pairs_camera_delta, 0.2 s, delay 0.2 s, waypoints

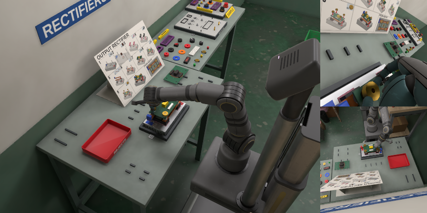R -30 14 1298, -1 71 70, 16 -69 70, 12, tips 14 22 91, 15 55 92, 6 38 53. Base. Camera 1032, 0 -71 -71

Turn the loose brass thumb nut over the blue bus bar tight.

position x=+0 y=+1 z=+0 rotation rx=+0.2 ry=+26.1 rz=+26.2 grip=-12 thumb thumb_x=+0 thumb_y=+8 thumb_z=-4 index index_x=+2 index_y=-10 index_z=-5 middle middle_x=+0 middle_y=-1 middle_z=+1 | base forward=+0 left=+0 turn_left=+0.0
